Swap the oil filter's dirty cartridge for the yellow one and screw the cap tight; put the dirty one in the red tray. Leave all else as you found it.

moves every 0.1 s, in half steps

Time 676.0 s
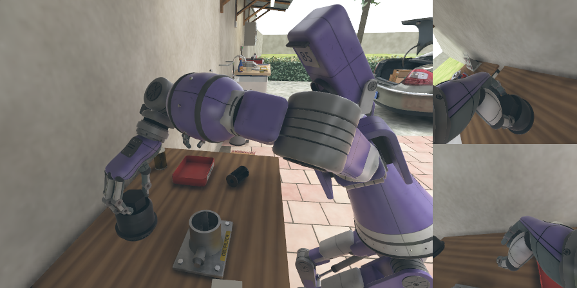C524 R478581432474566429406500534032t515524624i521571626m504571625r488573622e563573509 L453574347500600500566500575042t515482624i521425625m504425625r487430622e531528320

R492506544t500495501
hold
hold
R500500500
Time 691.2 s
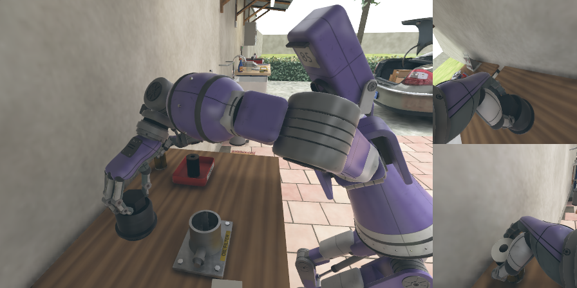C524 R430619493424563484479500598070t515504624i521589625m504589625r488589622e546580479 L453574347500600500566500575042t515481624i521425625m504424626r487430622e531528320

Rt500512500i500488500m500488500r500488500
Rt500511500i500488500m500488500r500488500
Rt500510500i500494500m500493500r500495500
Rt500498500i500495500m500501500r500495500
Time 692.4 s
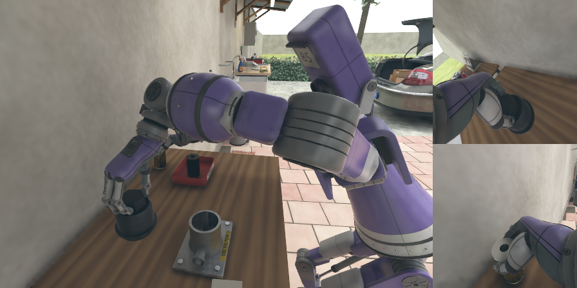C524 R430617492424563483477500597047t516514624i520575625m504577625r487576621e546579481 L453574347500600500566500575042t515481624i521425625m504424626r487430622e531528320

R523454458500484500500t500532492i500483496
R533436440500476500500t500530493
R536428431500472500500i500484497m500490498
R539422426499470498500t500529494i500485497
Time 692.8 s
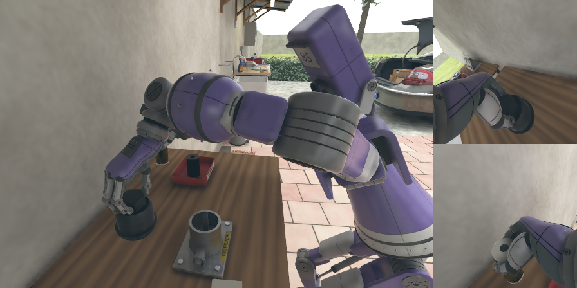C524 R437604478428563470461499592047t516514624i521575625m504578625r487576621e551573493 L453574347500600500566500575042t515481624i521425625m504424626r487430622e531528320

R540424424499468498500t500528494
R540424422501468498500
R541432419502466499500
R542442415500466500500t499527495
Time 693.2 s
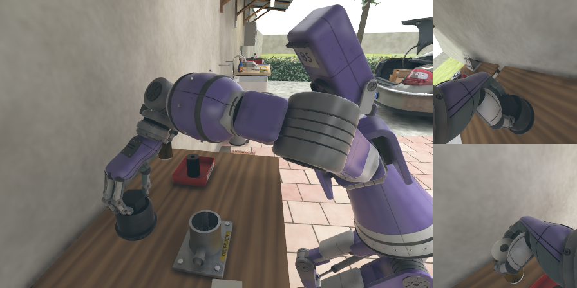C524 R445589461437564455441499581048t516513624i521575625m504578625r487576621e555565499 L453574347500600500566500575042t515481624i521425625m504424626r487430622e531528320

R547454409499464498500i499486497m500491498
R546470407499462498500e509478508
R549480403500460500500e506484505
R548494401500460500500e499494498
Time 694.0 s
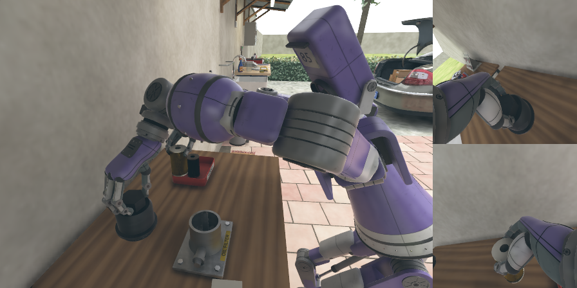C524 R466583418472565429407499537048t515513624i521574625m504577625r487576621e555560498 L453574347500600500566500575042t515481624i521425625m504424626r487430622e531528320

R547498403500462500500 Lt502478496i499515497m500508498
R548504401499462498500
R548502399500460500500
R548502401502460499500
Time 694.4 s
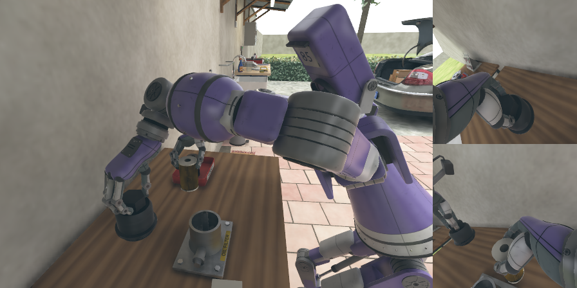C524 R477584396493565425400500509048t515513624i521574625m504577625r487576621e551559492 L453574347500600500566500575042t515482624i521425625m504424626r487430622e531528320

R549500403502462499500 Lt502479495i499514497m501507498
R547500403500462500500 Lt501480495
R540500415499468498500
R531500435499476498500
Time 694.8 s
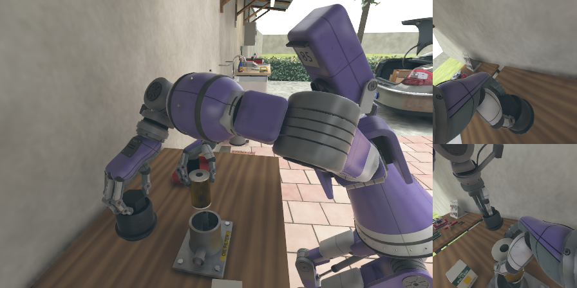C524 R487584377513566426401501483048t515513624i521574625m504577625r487576621e546560481 L453574347500600500566500575042t515482624i521425625m504424625r487430622e531528320

R518500461500484500500
R508500485 Lt501478495i499515497
R501500498
hold
hold
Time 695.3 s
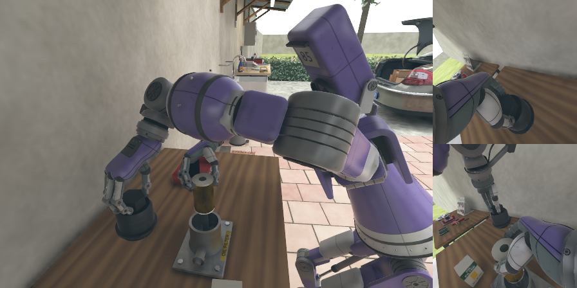C524 R488584374517566427402500478048t515513624i521574625m504577625r487576621e544562478 L453574347500600500566500575042t515482624i521425625m504424625r487430622e531528320

R501514498
R501528496
R501534496
R499538498
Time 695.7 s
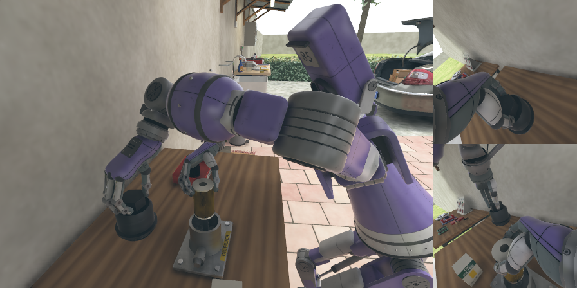C524 R488589373517566426402500478048t515513624i521574625m504577625r487576621e544564477 L453574347500600500566500575042t515482624i521425625m504424625r487430622e531528320

R500550500
R502558499e501526502
R502564499e500528500
R500560500e499530498
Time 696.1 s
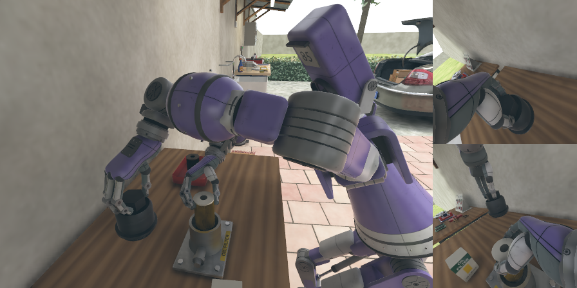C524 R488600373517566426402500478048t515513624i521574625m504577625r487576621e544570477 L453574347500600500566500575042t515482624i521425625m504424625r487430622e531528320

R500550500
R500534500
R500516500
hold
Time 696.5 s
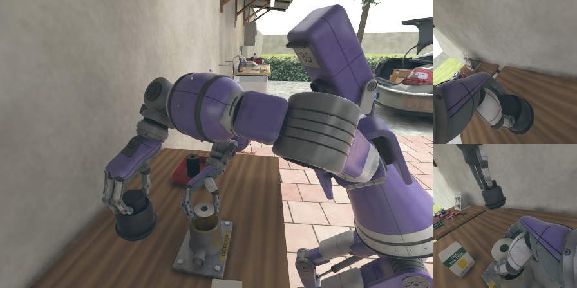C524 R488608373517566426402500478048t515513624i521574625m504577625r487576621e544574477 L453574347500600500566500575042t515482624i521425625m504424625r487430622e531528320

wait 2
Rt500522496i499489498m500492498r501497500
R500500500500498500500t500507499i500496499m500497499r500499500
Rt500499500i500501500m500501500r500501500
R500500500500498500500t500499500r500501500
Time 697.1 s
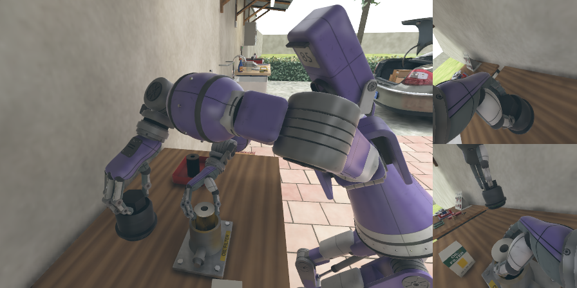C524 R488608373517566427403500477051t515510624i521575625m504578625r487577622e544574477 L453574347500600500566500575042t515482624i521425625m504424625r487430622e531528320

R500498500500498500500t500499500i500502500m500502500r500502500
R500498500500498500500t500499500i500502500m500503500r500503500
R500498500500496500500t500496500i500508500m500506500r500507500
R499494502t500492500i500512500m500510500r500512500 L503500503
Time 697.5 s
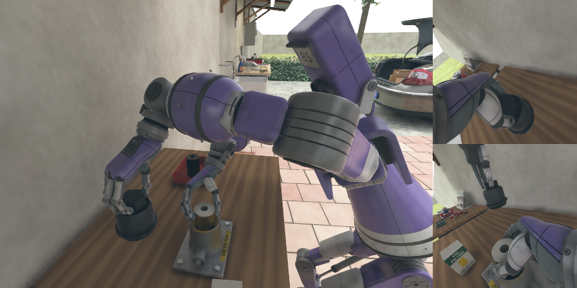C524 R488608373519566427403500475059t515508624i521581625m504583625r487582622e544574477 L453574347500600500566500575042t515482624i521425625m504424625r487430622e531528320

R496486516500500500500t500491500i500514500m500511500r500513500 L519500515500496500500
R493474533500504500500t500494500i500509500 L540500530500490500500
R489464555t500498500 L562500549500486500500
R484458573500504500500 L581502562500482500500
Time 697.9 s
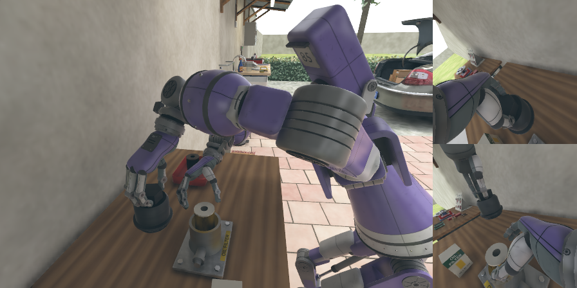C524 R486602381517566427403500477077t515501624i521592626m504592625r487593622e546572482 L463575354499600500560500580042t515482624i521425625m504424625r487430622e532526321

R481464585 L586504567500480500500
R478470590 L589506568499480498500t500478495
R479476592 L586512567499482498500
R477476594 L581520562501482498500
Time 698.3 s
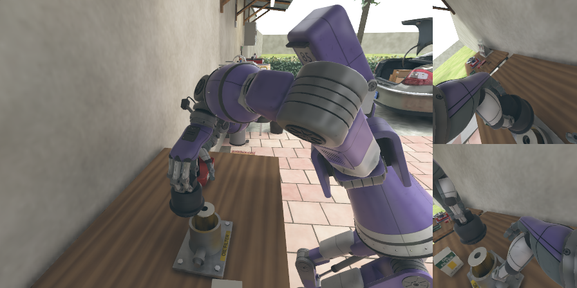C524 R483596400517566427402500478076t515501624i521592626m504593625r487593622e551572493 L481577367499600500549501587042t514481624i521425625m504424625r487430622e534520326

R479478592 L565524550501486498500
R480480583 L543524533501490498500
R485484563 L522514517
R488488543
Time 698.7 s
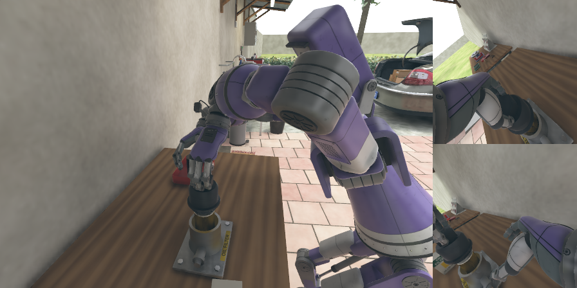C524 R479592416517566427402500478076t515501624i521592626m504593625r487593622e555573499 L489581373500600500543500590042t514481624i521425625m504424625r487430622e533517330

R494494523 L500500500
hold
hold
hold
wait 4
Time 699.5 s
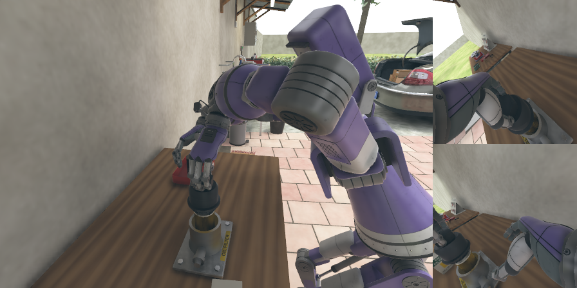C524 R479591418517566427402500478076t515501624i521592626m504593625r487593622e556573500 L489581373500600500543500590042t514481624i521425625m504424625r487430622e533517330

L500516500t503478495m502508498
L498532501
L498548501
L500554500e478520502
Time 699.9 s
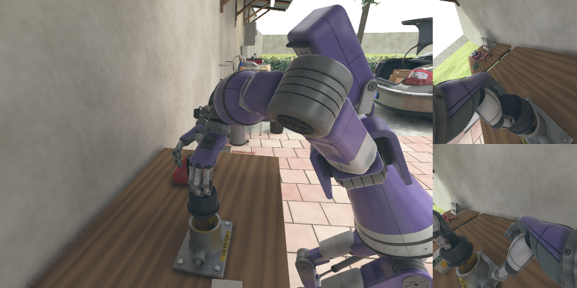C524 R479591418517566427402500478076t515501624i521592626m504593625r487593622e556573500 L489587373500600500543500590042t515482624i521425625m504424625r487430622e531519331

L500548500
L500536500
L500526500
L502520499500502500500
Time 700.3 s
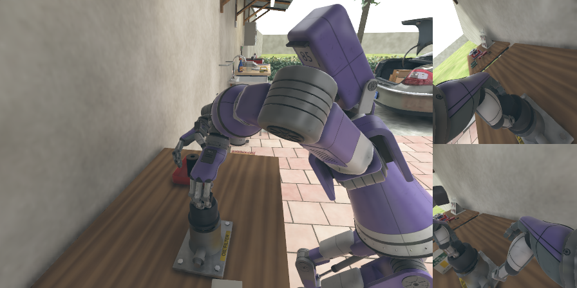C524 R479591418517566427402500478076t515501624i521592626m504593625r487593622e556573500 L489596373500600500543500590042t515482624i521425625m504424625r487430622e527522332

L500512500500512500500
R499500498 L499506498500524500500
L498500499500542500500t501476495m501507499
L498502499500562500500
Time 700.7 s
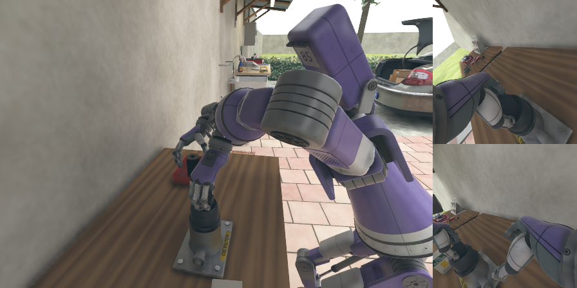C524 R479591418517566427402500478076t515501624i521592626m504593625r487593622e556573500 L489597374500600500559500581042t515482624i521426625m504425625r487430622e529523328

L498502499500582500500t501477495
L498500499500596500500i499514497
L498500499500604500500
L498500499501606502500e551622396
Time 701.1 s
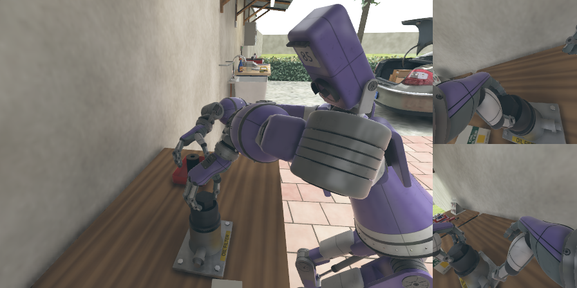C524 R479591418517566427402500478076t515501624i521592626m504593625r487593622e556573500 L489597374501600500596499528042t516482624i521426625m504425626r487430622e537534310

L498500499501608502500
L498500499500608500500t500478495i499513497m501506498
L498500499500608500500
L498500499501606502500
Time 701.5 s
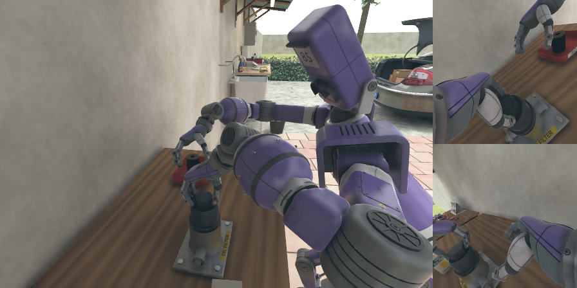C524 R479591418517566427402500478076t515501624i521592626m504593625r487593622e556573500 L489597373501600499588499453042t516482624i521425625m504425625r487430622e544561296

L499500498501608502500
L499500498502610499500
L498500499502604499500t499477495i499515497
L498500499500602500500e465420531
